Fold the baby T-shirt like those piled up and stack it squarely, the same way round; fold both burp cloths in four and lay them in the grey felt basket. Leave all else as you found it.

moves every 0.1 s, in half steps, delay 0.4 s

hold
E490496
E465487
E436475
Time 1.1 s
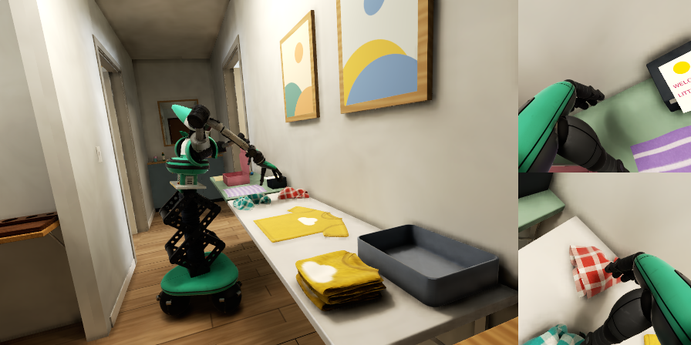C510 R506576610499600501588500548096t515488623i521606624m504606625r487607622l472604602e423476577 L483559723500600500413500452096t515512623i521394624m504394625r487393622l472396602e410528778

E418468
E421470
E445479
hold
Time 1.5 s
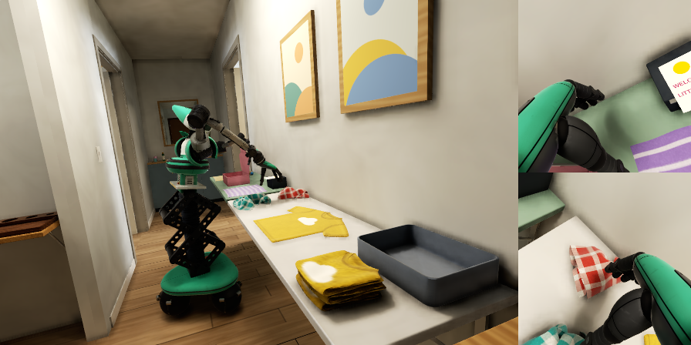C510 R506576610499600501588500548096t515488623i521606624m504606625r487607622l472604602e423476577 L483559723500600500413500452096t515512623i521394624m504394625r487393622l472396602e410528778

hold
hold
hold
hold
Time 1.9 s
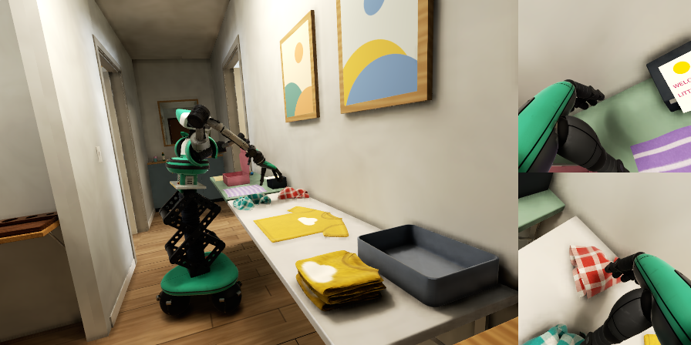C510 R506576610499600501588500548096t515488623i521606624m504606625r487607622l472604602e423476577 L483559723500600500413500452096t515512623i521394624m504394625r487393622l472396602e410528778

hold
E501501
E514508
E540524
E573544
E605563
E628576
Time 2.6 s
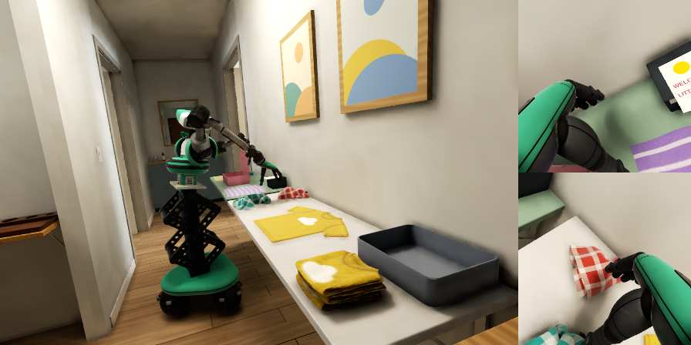C510 R506576610499600501588500548096t515488623i521606624m504606625r487607622l472604602e423476577 L483559723500600500413500452096t515512623i521394624m504394625r487393622l472396602e410528778

E640583
E640583
E627576
E602561
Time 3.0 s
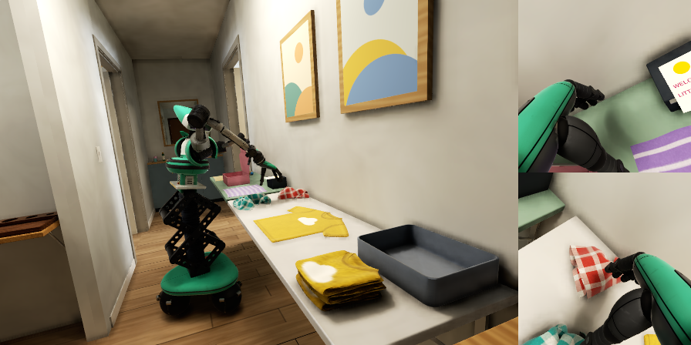C510 R506576610499600501588500548096t515488623i521606624m504606625r487607622l472604602e423476577 L483559723500600500413500452096t515512623i521394624m504394625r487393622l472396602e410528778

E567540
hold
hold
hold
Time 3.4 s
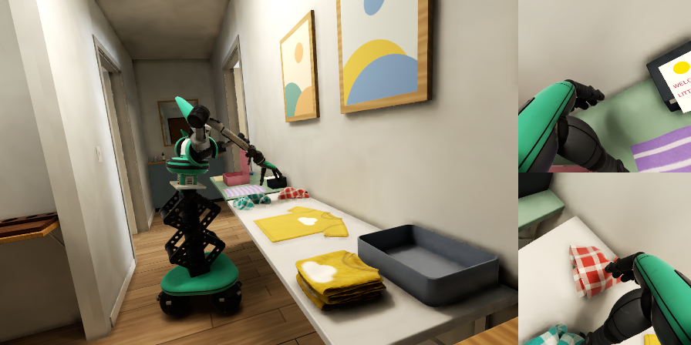C510 R506576610499600501588500548096t515488623i521606624m504606625r487607622l472604602e423476577 L483559723500600500413500452096t515512623i521394624m504394625r487393622l472396602e410528778

hold
hold
hold
hold
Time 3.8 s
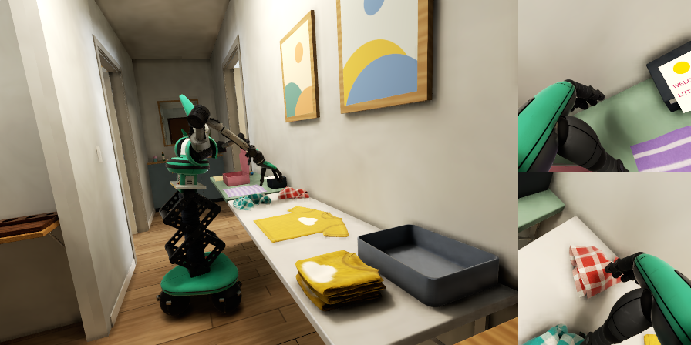C510 R506576610499600501588500548096t515488623i521606624m504606625r487607622l472604602e423476577 L483559723500600500413500452096t515512623i521394624m504394625r487393622l472396602e410528778

R500494500e501492504 L500494500e500506498
R498482500e504472509 L498480500e498510491
R498466500500500498500e506452511 L498464500500500498500e495504485
R498452500e506442511 L498452498e492494480
R498446498e503438513 L496446497e494488478
R500448498e504444511 L498450500e494482480
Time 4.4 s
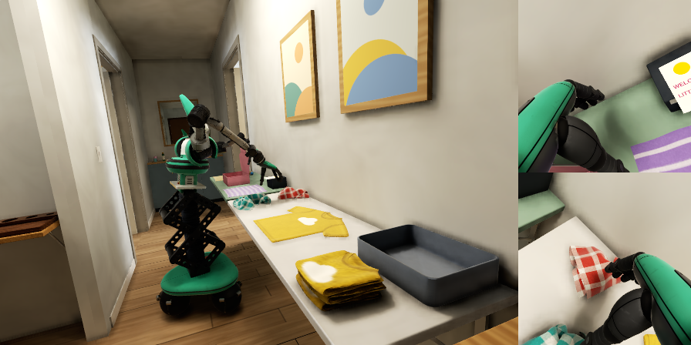C510 R506576610499600501588500548096t515488623i521606624m504606625r487607622l472604602e423476578 L483558723500600500413500452096t515512623i521394624m504394625r487393622l472396602e410528778

R500458500e505450507 L502460500e493478484
R500462502e507454506 L502464500e493478484
R500462500e507456504 L500462502e491478484
R500460500e507454504 L498460500e491476484
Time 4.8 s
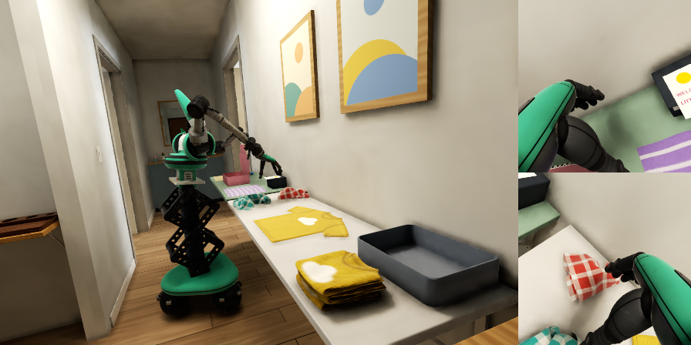C510 R506565610500600501588499548096t515488623i521606624m504606625r487607622l472604602e423464580 L483547723500600500412500452096t515512623i521394624m504394625r487393622l472396602e409527774

R500458500e507452506 L500460500e493476482
R500460500e507452507 L502462500e493478482
R500462500e509454508 L500464500e494482480
R500470500500500502500e511458504 L500470500e492488480
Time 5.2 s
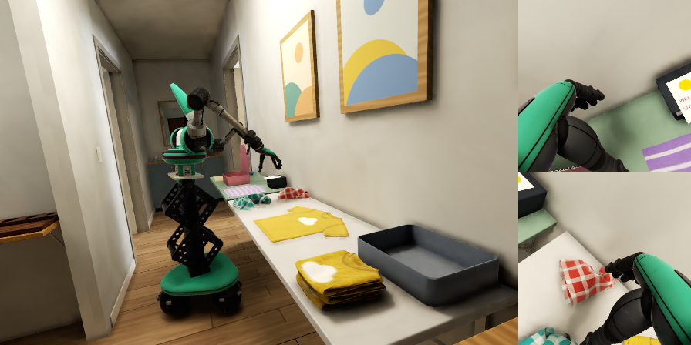C510 R506556610500600501588500548096t515488623i521606624m504606625r487607622l472604602e424453582 L483538723500600500413500452096t515512623i521394624m504394625r487393622l472396602e407522770

R500484500e514472503 L502484502e492500480
L502498502e497510485
L500502500500500502500e502510492
hold
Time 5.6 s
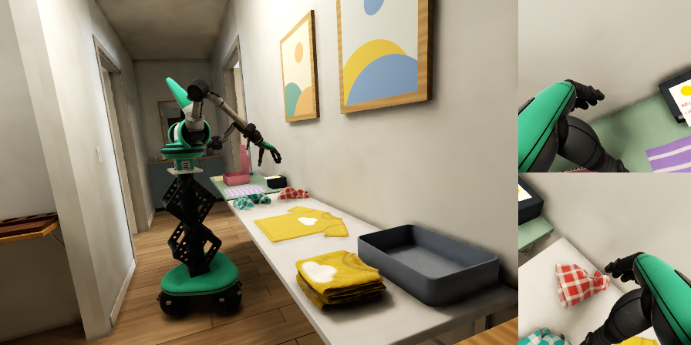C510 R506547610500600501588500548096t515488623i521606624m504606625r487607622l472604602e426443583 L483530723500600500412500452096t515512623i521394624m504394625r487393622l472396602e406517766

L500496500
hold
B497500497
B486500489
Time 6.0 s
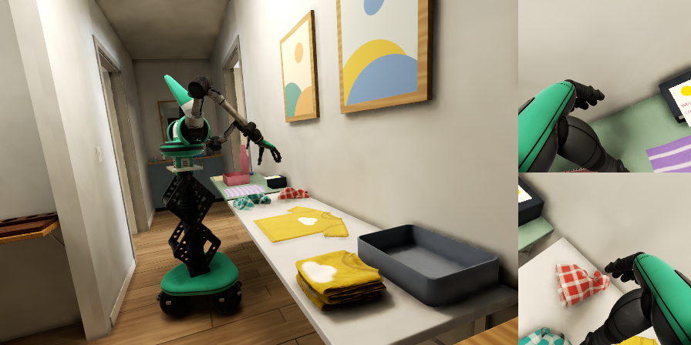C510 R506547610499600501588500548096t515488623i521606624m504606625r487607622l472604602e428439583 L483529723499600500412499452096t515512623i521394624m504394625r487393622l472396602e405518763

B470501478
B457501467
B449502461
B447502459
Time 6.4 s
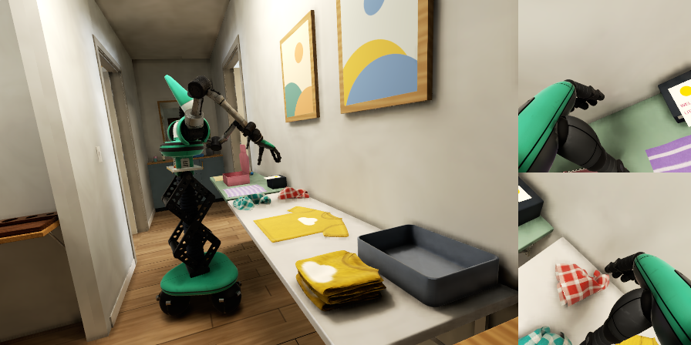C510 R506547609499600501588501547096t515488623i521606624m504606625r487607622l472604602e427439583 L483530722499600500412499452096t515512623i521394624m504394625r487393622l472396602e405518763

R498498502 B452502462
B463501470
B477500482
hold
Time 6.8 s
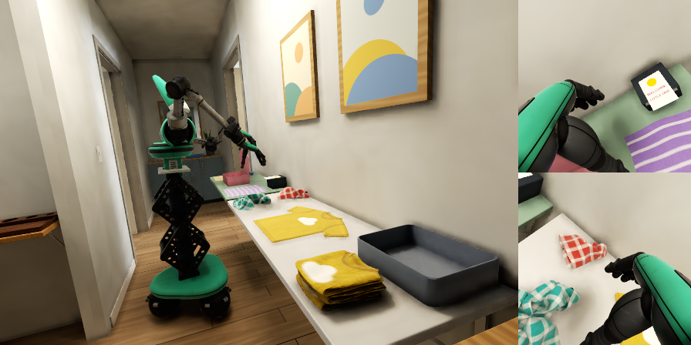C510 R480546586499600501593500538096t515488623i521606624m504606625r487607622l472604602e403439571 L469529701499600500408499462096t515512623i521394624m504394625r487393622l472396602e398518752

B499498499
B500495500
B500491500
B500488500
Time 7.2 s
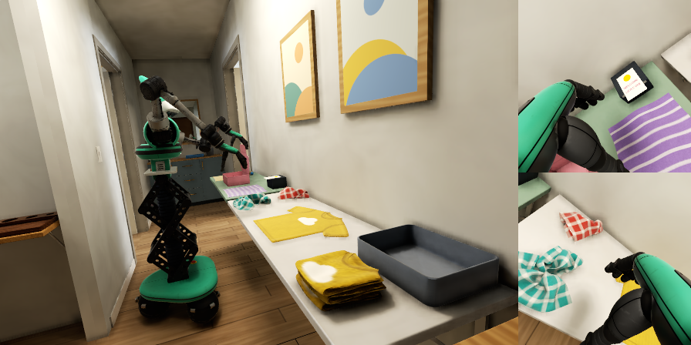C510 R460546572500600501595500531096t515488623i521606624m504606625r487607622l472604602e379440561 L458529688500600500405500469096t515512623i521394624m504394625r487393622l472396602e390518742

B500485500
B500482500
B500479500
B500476500
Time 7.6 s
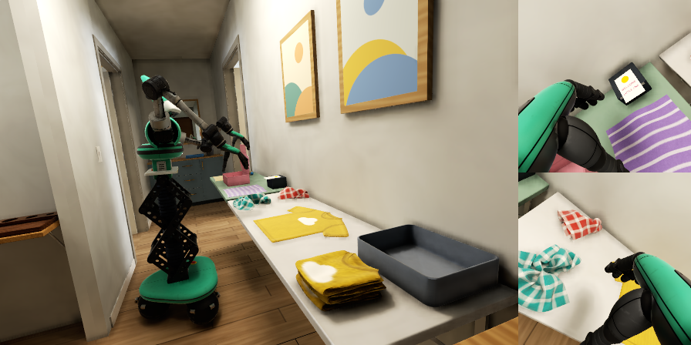C510 R462546570499600501595500531096t515488623i521606624m504606625r487607622l472604602e380439559 L460529686499600500405499469096t515512623i521394624m504394625r487393622l472396602e390518740

B501473500
B500470500
B500467500
B500465500
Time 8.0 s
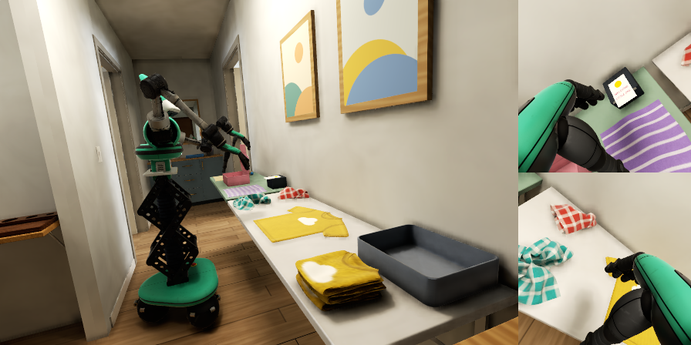C510 R464546562499600501595500531096t515488623i521606624m504606625r487607622l472604602e382439552 L463529677499600500405499469096t515512623i521394624m504394625r487393622l472396602e393518732

B500463500
B500460500
B500458499
B500456499
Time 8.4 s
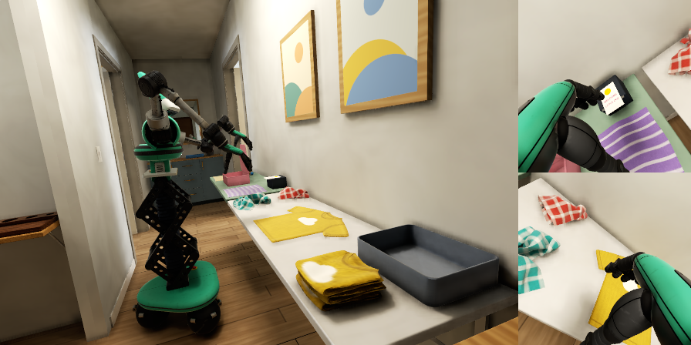C510 R468546549499600501595500531096t515488623i521606624m504606625r487607622l472604602e386439539 L467529664499600500405499469096t515512623i521394624m504394625r487393622l472396602e397518720

B500454500
B500452500
B500450499
B500449499
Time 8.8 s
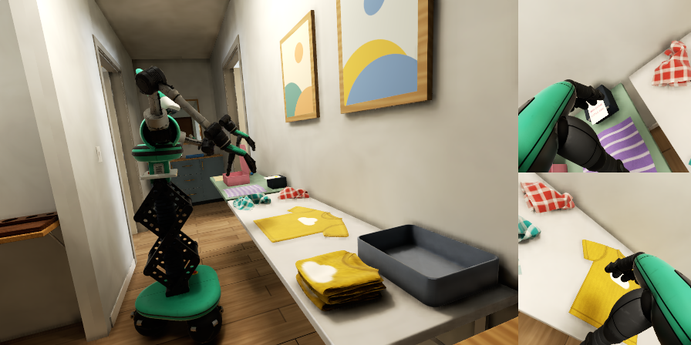C510 R474546532499600501595500530096t515488623i521606624m504606625r487607622l472604602e391439523 L472529647499600500405499469096t515512623i521394624m504394625r487393622l472396602e402518703

B500448500
B500447500
B500446500
B500445500
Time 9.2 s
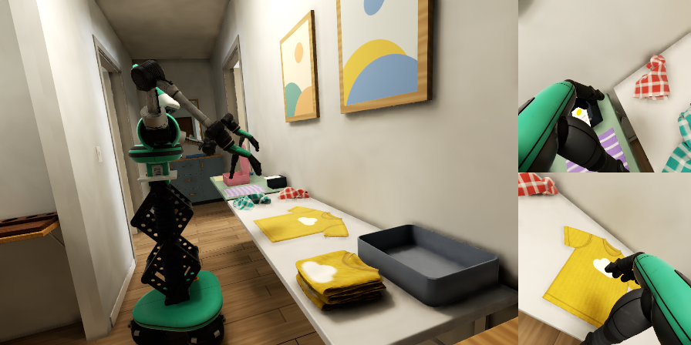C510 R480546511499600501595500530096t515488623i521606624m504606625r487607622l472604602e397439503 L479529627499600500405499469096t515512623i521394624m504394625r487393622l472396602e409518683

B500444499
B500444499
B500444500
B500444500
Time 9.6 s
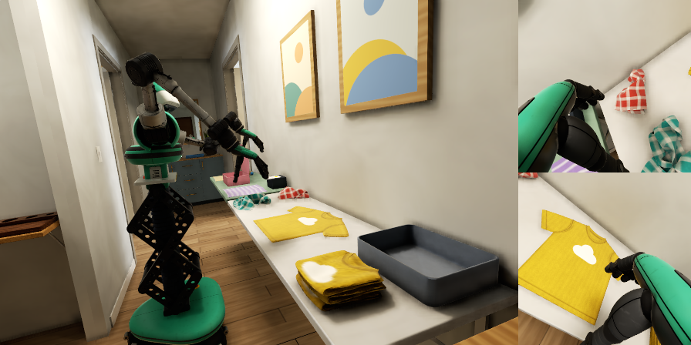C510 R487546489499600501595500530096t515488623i521606624m504606625r487607622l472604602e404439481 L486529605499600500405499469096t515512623i521394624m504394625r487393622l472396602e416518661

B500444499
B500444499
B500445500
B500446500
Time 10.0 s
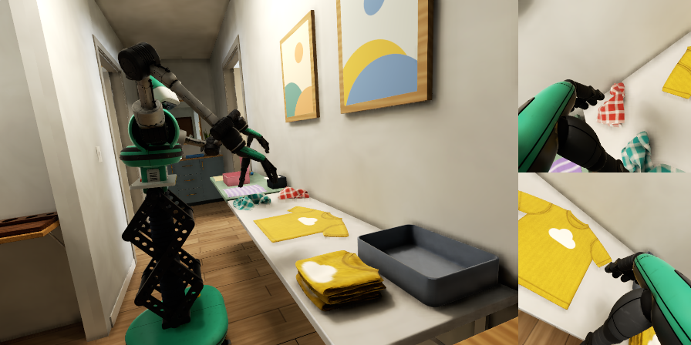C510 R495546465499600501595500530096t515488623i521606624m504606625r487607622l472604602e411439457 L493529581499600500405499469096t515512623i521394624m504394625r487393622l472396602e423518638

B500447500
B500448500
B500449499
B500450499
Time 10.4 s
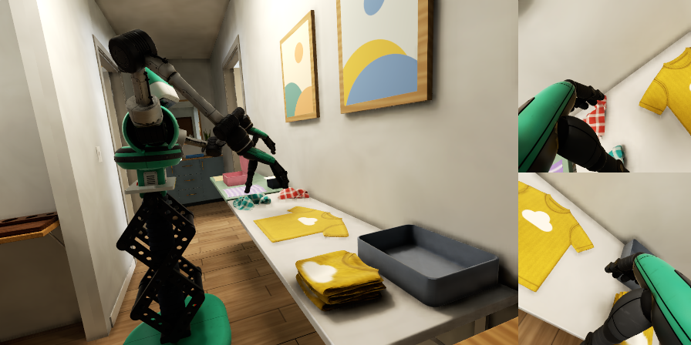C510 R502546442499600501595500530096t515488623i521606624m504606625r487607622l472604602e419439434 L501529557499600500405499469096t515512623i521394624m504394625r487393622l472396602e431518615

B500452500
B500454500
B500456500
B500458500
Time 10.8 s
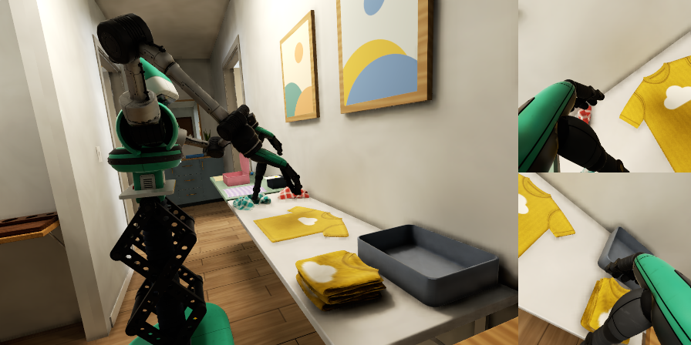C510 R508546420499600501595500530096t515488623i521606624m504606625r487607622l472604602e425439412 L508529536499600500405499469096t515512623i521394624m504394625r487393622l472396602e438518593

B500460499
B500462499
B500465500
B500468500
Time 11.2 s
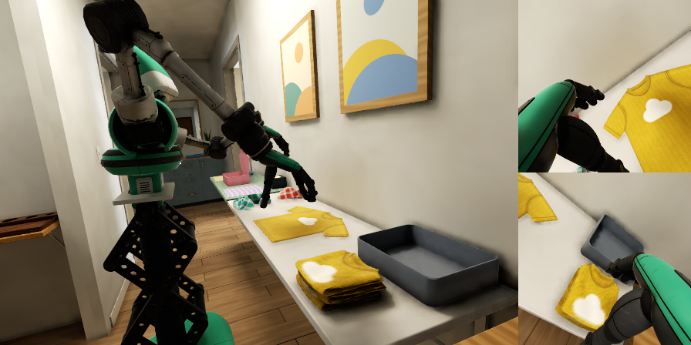C510 R514546401499600501595500530096t515488623i521606624m504606625r487607622l472604602e431439393 L514529517499600500405499469096t515512623i521394624m504394625r487393622l472396602e444518573

B500470500
B500473500
B500476500
B500479500
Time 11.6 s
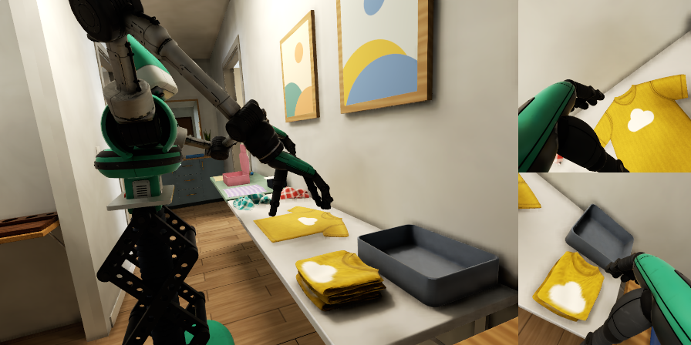C510 R519547385499600501595500530096t515488623i521606624m504606625r487607622l472604602e436439377 L518529501499600500405499470096t515512623i521394624m504394625r487393622l472396602e449518557

B500482500
B500485500
B500488500
B500491500
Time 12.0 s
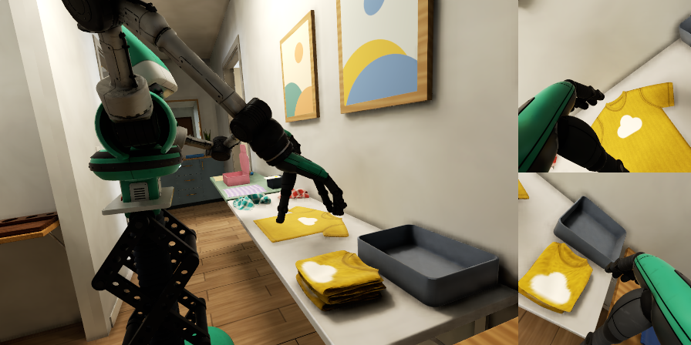C510 R523546375499600501596500530096t515488623i521606624m504606625r487607622l472604602e440439365 L522529490499600500405499470096t515512623i521394624m504394625r487393622l472396602e452518546

B500494499
hold
hold
hold
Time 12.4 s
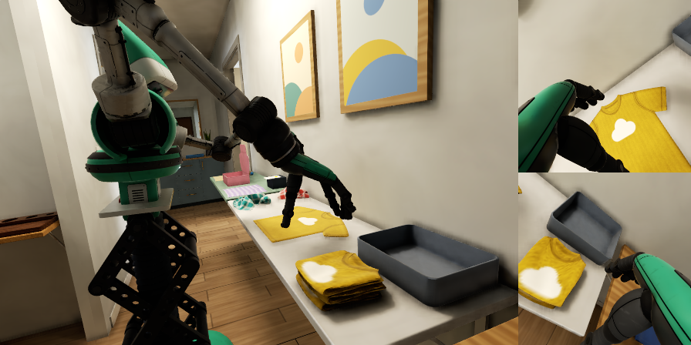C510 R524546369499600501596500530096t515488623i521606624m504606625r487607622l472604602e442439359 L524529484499600500405499470096t515512623i521394624m504394625r487393622l472396602e454518539

E507495
E527480
E552462
E567451
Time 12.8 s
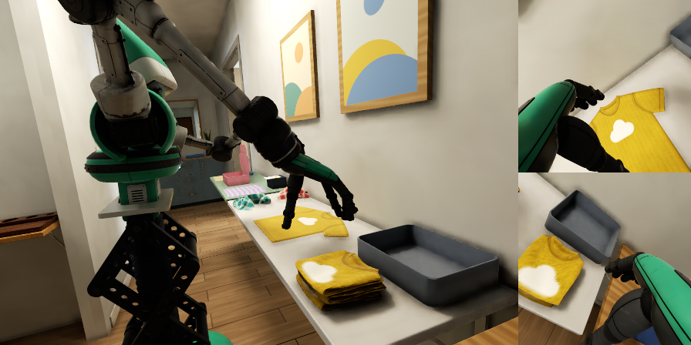C510 R524546368499600501596500529096t515488623i521606624m504606625r487607622l472604602e442439357 L524529483499600500405499470096t515512623i521394624m504394625r487393622l472396602e455518538

E559457
hold
hold
hold
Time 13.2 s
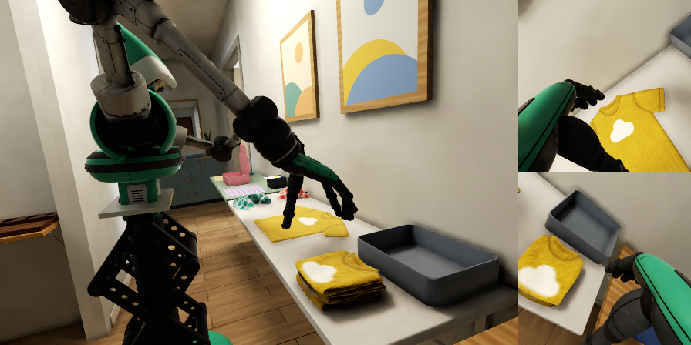C510 R524546368499600501596500529096t515488623i521606624m504606625r487607622l472604602e442439357 L524529483499600500405499470096t515512623i521394624m504394625r487393622l472396602e455518538

hold
hold
hold
hold
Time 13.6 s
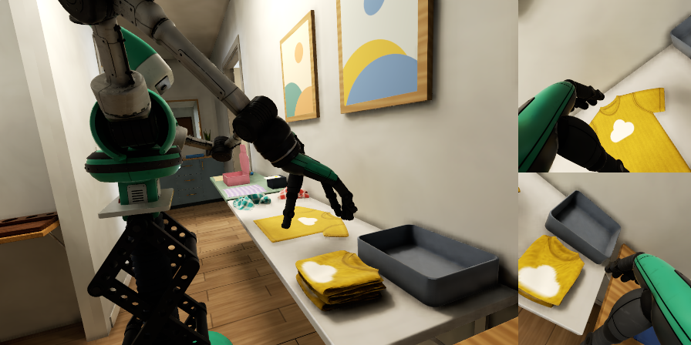C510 R524546368499600501596500529096t515488623i521606624m504606625r487607622l472604602e442439357 L524529483499600500405499470096t515512623i521394624m504394625r487393622l472396602e455518538

L493510510500502500500t500495501i500505501m500505500r500505500l500503502e492498518
L485522521500504500500t500490501i500510501m500511500r500511500l500508504e484496539
L477536533500504500500t500489501i500512501m500512500r500512500l500509504e472508548
L472546544500506500500t500487500i500512500m500512500r500512500l501508504
L469550547500508500500t500488500i500511500m500512500r500512500l501506503
L469548547500508500500t500488500i500511500m500512500r500512500l500510502
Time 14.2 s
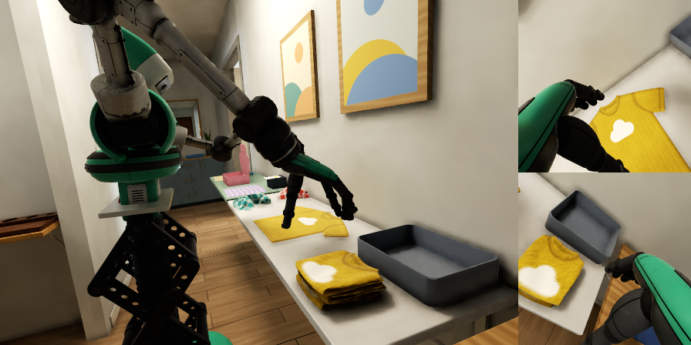C510 R524546368499600501596500529096t515488623i521606624m504606625r487607622l472604602e442439357 L523530484499600500405499470096t515511623i521396625m504395625r488394622l472396603e454518539

L469548545500506500500t500487500i500511500m500512500r500512500l500511502
L469550545500506500500t500496500i500501500m500501500r500505500
L469550545499506502500t501484498i500507499m500503499r500504500l500506500
L469550547499508502500t500499500i500504500m500504500r500504500l500503500
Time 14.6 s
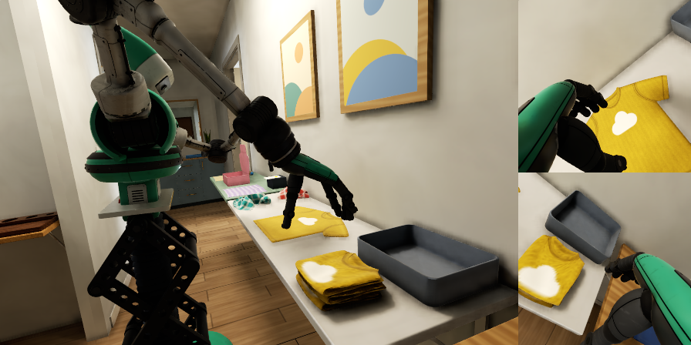C510 R524546368499600501596500529096t515488623i521606624m504606625r487607622l472604602e442439357 L518539492500600500403500475069t515495624i521412626m504411625r488411622l472406608e446522550

L471550547500508500500t500498500i500505500m500505500l500504500
L469550547500506500500t499501500i500501500m500500501r500502500
L469550545500506500500t501484497i500508499m500502499
L469550545500508500500t500501500i500501500m500502500
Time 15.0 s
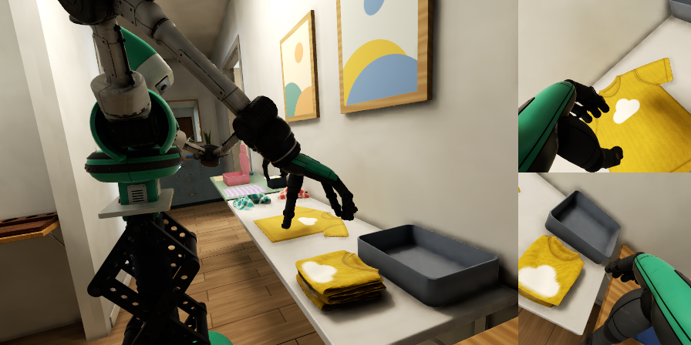C510 R524546368499600501596500529096t515488623i521606624m504606625r487607622l472604602e442439357 L511550502500600500402500480049t515483624i521420625m504419625r488421622l472418610e434527560

L469550545500508500500i500499500
L469550547500506500500
L471548547500506500500i500498500
L471546545500506500500
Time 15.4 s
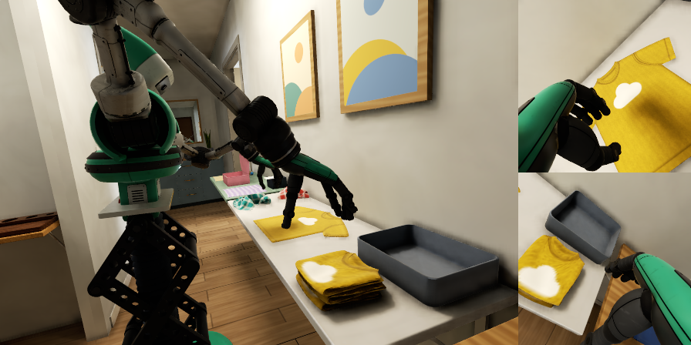C510 R524546368499600501596500529096t515488623i521606624m504606625r487607622l472604602e442439357 L504561513500600500401500485038t515477624i521426625m504423625r488424622l472422609e420528568

L476540537498506499500
L483528526
L491514514500502500500
hold
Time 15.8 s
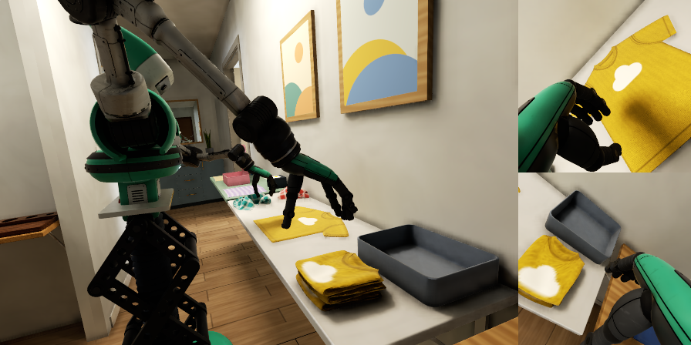C510 R524546368499600501596500529096t515488623i521606624m504606625r487607622l472604602e442439357 L498572523500600501400500490042t515481624i521425625m504425625r488424622l472422610e407526574

hold
hold
hold
R502502501501502498500
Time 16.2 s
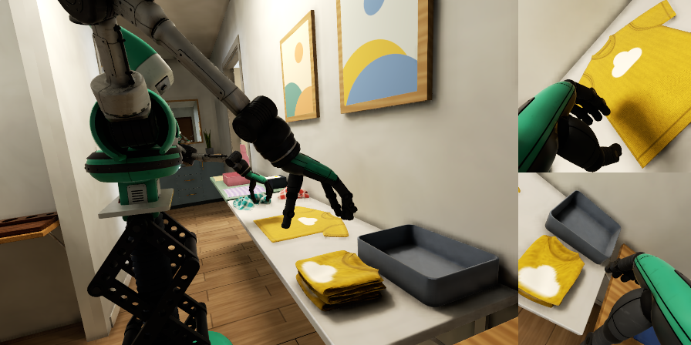C510 R524546368499600501596500529096t515488623i521606624m504606625r487607622l472604602e442439357 L494579529500600500400500494042t515482624i521425625m504425625r488424622l472422610e400524577

R506506502504504495500
R510510501507506492500
R515514505507508490500
R518518508509510486500
R521524513511512485500
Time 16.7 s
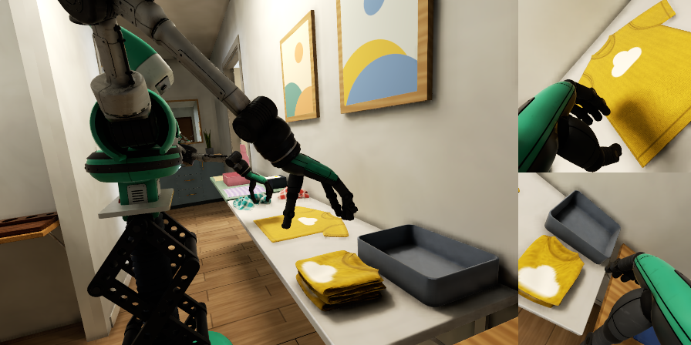C510 R525547368500600501596500529096t515488623i521606624m504606625r487607622l472604602e442440357 L494579529500600500400500494042t515482624i521425625m504425625r488424622l472422610e400524577

R523530522512514487500
R524534531512516487500e500574454
R524538543512514489500e500588454
R522542557511514493500e510598461
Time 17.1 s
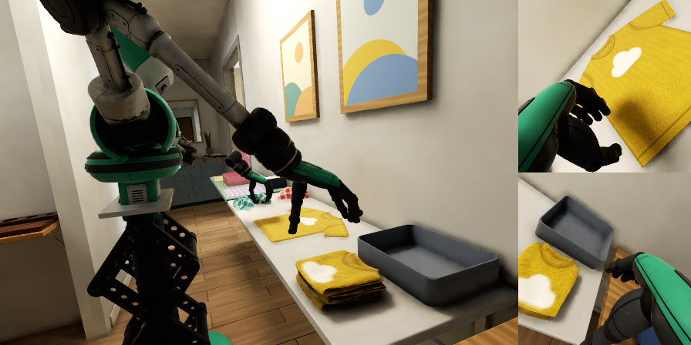C510 R528550369508599507597491523096t515488623i521606624m504606625r487607622l472604602e440446350 L494579529500600500400500494042t515482624i521425625m504425625r488424622l472422610e400524577

R521544574512512495500e520602471
R519540594511508499500e533606483
R514538611508504502500e542608494
R507530626505498506500e550600507
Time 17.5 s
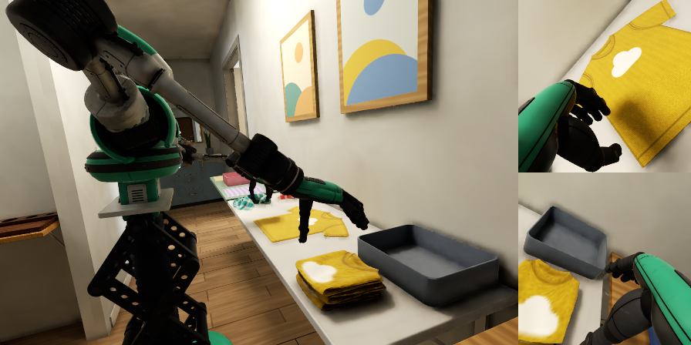C510 R534557376518597515597480511096t515488623i521606624m504606625r487607622l472604602e440462340 L494579529500600500400500494042t515482624i521425625m504425625r488424622l472422610e400524577

R499520638501492509500e557596520
R486512644499488510500e565584533
R478502646496482511500e570572545
R471486646493476508500e571558554
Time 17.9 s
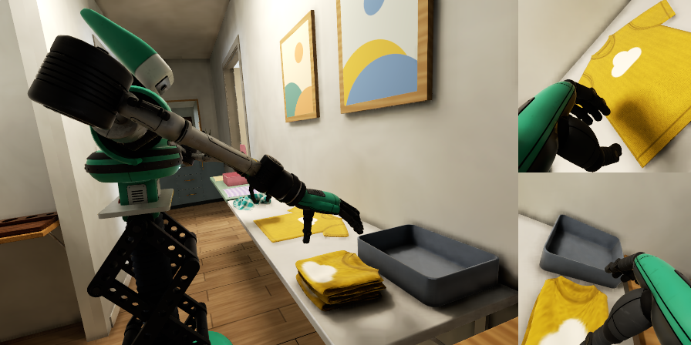C510 R538566396520596521598479503096t515488623i521606624m504606625r487607622l472604602e446485336 L494579528500600500400500494042t515482624i521425625m504425625r488424622l472422610e400524577

R460484636491474510500e568548559
R455476624487472507500e566534565
R451474610486472504500e561524565
R449472595485472502500e556512563
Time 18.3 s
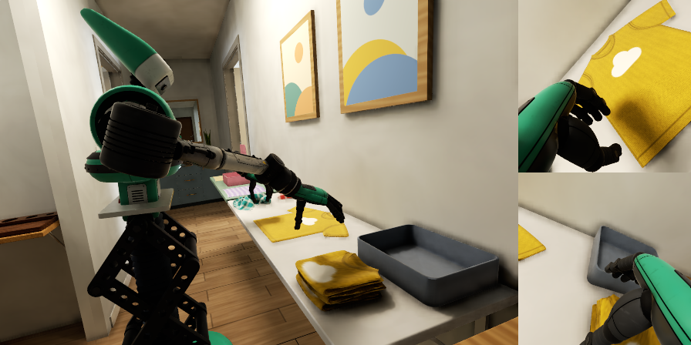C510 R535568427510597522598487512096t515488623i521606624m504606625r487607622l472604602e461504343 L494579529500600500400500494042t515482624i521425625m504425625r488424622l472422610e400524577

R453474577485474502500e547506559
R458474562487476500500e536502551
R462478547488480498500e529500542
R471484533490484499500e521498534
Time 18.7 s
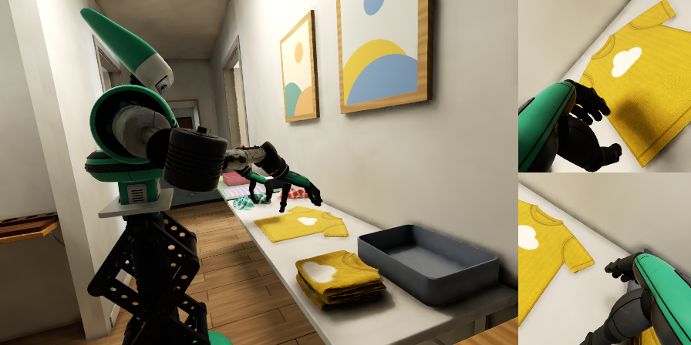C510 R525564454501599514594494533096t515488623i521606624m504606625r487607622l472604602e475512357 L494579529500600500400500494042t515482624i521425625m504425625r488424622l472422610e400524577

R481490521494490500500e514498521
R493494510
R497498503500498500500
hold
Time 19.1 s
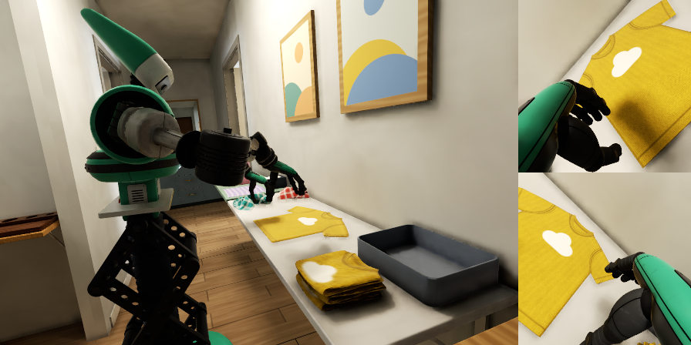C510 R516559468500600503587498549096t515488623i521606624m504606625r487607622l472604602e484513368 L494579529500600500400500494042t515482624i521425625m504425625r488424622l472422610e400524577

hold
hold
R497514503t500504501i500496501m500496500r500496500l500497502 L496502499
R494532506t500510501i500490501m500490500r500490500l500493504 L495506496
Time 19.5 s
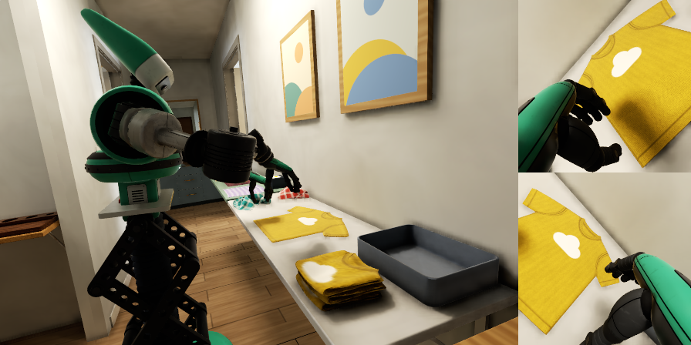C510 R513558471500600500584500554096t515488623i521606624m504606625r487607622l472604602e486512371 L494579529500600500400500494042t515482624i521425625m504425625r488424622l472422610e400524577

R491552508t500510501i500488501m500488500r500488500l500491504 L493512496
R489566509t500512500i500488500m500488500r500488500l501491504 L492518493
R487570508t500512500i500489500m500488500r500488500l501492503 L492524493
R487572507t500512500i500489500m500488500r500488500l500491502 L491530495
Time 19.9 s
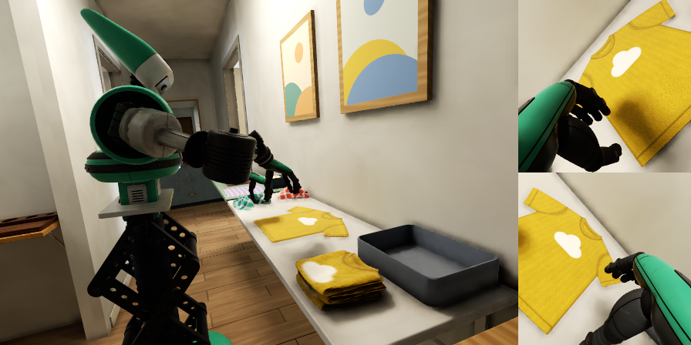C510 R512560471500600500584500554096t515490624i521603625m504604625r488604622l472603603e486513371 L493579528500600500400500494042t515482624i521425625m504425625r488424622l472422610e400524577

R490572505t500513500i500489500m500488500r500488500l500487501e493524510 L492534498
R490572505t500501500i500500499m500499500r500495500l500493500e494522513 L493536496
R491572503t500511499i500496499m500498499r500495500l500495500 L493540496
R492570500t499500500i500497500m500497500r500498500l500498500 L494542498
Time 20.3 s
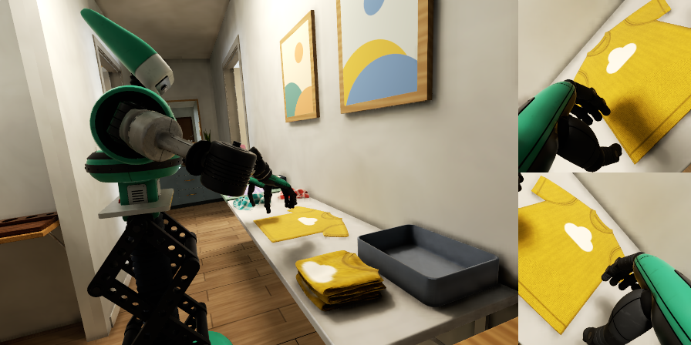C510 R510574473500600500584500554066t515506624i521587626m504588625r488588622l473591608e484519373 L492584527500600500400500494042t515482624i521425625m504425625r488424622l472422610e399525576

R494556500t500504500i500495500r500496500l500497500 L496538499
R496540499t500501500i500496500m500496500 L498530499
R498520499t501510499i500496500 L498516499
Rt502524495i500489499m500495499l500499500
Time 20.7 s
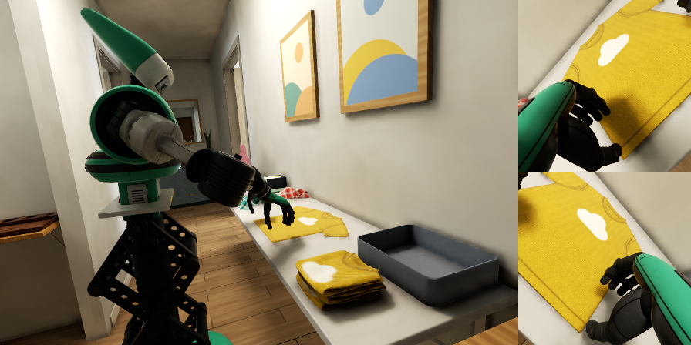C510 R508590474500600500584500554050t515516624i521580625m504582625r488579622l472581609e482525375 L490592527500600500400500494042t515482624i521425625m504425625r488424622l472422610e398528575

Rt500502500i500499500m500499500
Rt499492501i500503500
Ri500506501m500501501
hold
